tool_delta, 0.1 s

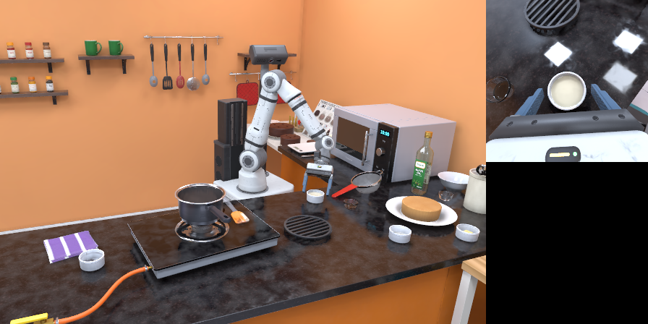R 332 699 1635, -22 79 -58, -93 2 37, 94. Base. Camera 740, 1 33 94, 100 -2 0

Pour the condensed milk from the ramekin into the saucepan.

R499501518500500500500 B500500500
